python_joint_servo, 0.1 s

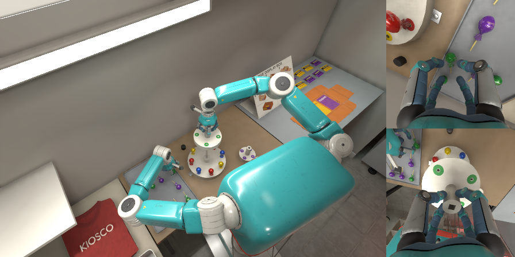R joints 120 14 -92 69 -57 81 3, 418 80 333, 0 -1 -100, -34 -94 1, 26, tips 0 -18 122, 21 0 123, 0 21 123, -19 0 123. L joints 43 61 -53 105 71 -75 39, 447 295 83, 11 -14 -98, -98 15 -13, 38, tips 0 25 123, 26 0 124, 0 -26 123, -26 0 123. Torso joints 503. Base. Camera -134 410 1163, 56 -26 -79, -45 -89 -3
right.servo_j([2.091, 0.251, -1.609, 1.210, -0.990, 1.410, 0.057])
right.gripper.move(0.026)
right.move_thumb(0.000, -0.018, 0.122)
right.move_index(0.021, 0.000, 0.123)
right.move_middle(0.000, 0.021, 0.123)
right.move_ring(-0.019, 0.000, 0.123)
left.servo_j([0.752, 1.071, -0.918, 1.839, 1.242, -1.311, 0.687])
left.gripper.move(0.038)
left.move_thumb(0.000, 0.025, 0.123)
left.move_index(0.026, 0.000, 0.124)
left.move_middle(0.000, -0.026, 0.123)
left.move_ring(-0.026, 0.000, 0.123)
torso.move(0.503)
base.move(0.000, 0.000, 0.000)

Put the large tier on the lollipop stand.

right.servo_j([2.088, 0.248, -1.611, 1.208, -0.992, 1.408, 0.057])
right.gripper.move(0.011)
right.move_thumb(0.000, -0.005, 0.116)
right.move_index(-0.003, 0.003, 0.109)
right.move_middle(0.002, -0.004, 0.109)
right.move_ring(0.001, 0.004, 0.112)
left.move_thumb(0.000, 0.026, 0.123)
left.move_index(0.025, 0.000, 0.124)
left.move_ring(-0.025, 0.000, 0.123)
